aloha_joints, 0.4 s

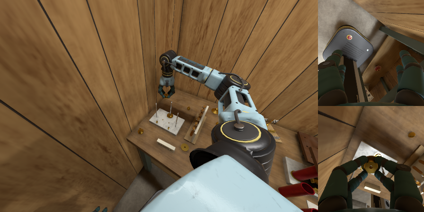R joints 64 72 -56 90 -99 99 -30, 475 -443 951, 1 -1 -100, -71 -70 0, 14, tips 20 -14 130, 19 15 131, -19 15 131, -19 -15 131. L joints -42 12 0 132 -150 81 -40, 239 171 709, 11 -37 -92, 67 -65 34, 112, tips 19 66 131, 19 -66 131, -19 -66 131, -19 66 131. Torso joints 671. Base. Head -42 45. Camera 112 -56 1374, 53 -47 -71, -67 -74 0
[-0.729, 0.202, 0.001, 2.308, -2.621, 1.410, -0.701, 1.00, 0.019, 0.066, 0.131, 0.019, -0.066, 0.131, -0.019, -0.066, 0.131, -0.019, 0.066, 0.131, 1.118, 1.251, -0.970, 1.563, -1.728, 1.731, -0.526, 0.12, 0.020, -0.014, 0.130, 0.019, 0.015, 0.131, -0.019, 0.015, 0.131, -0.019, -0.015, 0.131, 0.671, 0.000, 0.000, 0.000, -0.731, 0.784]

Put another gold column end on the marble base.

[-0.729, 0.202, 0.001, 2.308, -2.621, 1.409, -0.701, 1.00, 0.019, 0.066, 0.131, 0.019, -0.066, 0.131, -0.019, -0.066, 0.131, -0.019, 0.066, 0.131, 1.164, 1.162, -0.945, 1.774, -1.680, 1.844, -0.241, 0.00, 0.019, -0.005, 0.126, 0.019, 0.000, 0.125, -0.019, 0.000, 0.125, -0.019, 0.001, 0.124, 0.671, 0.000, 0.000, 0.000, -0.732, 0.783]
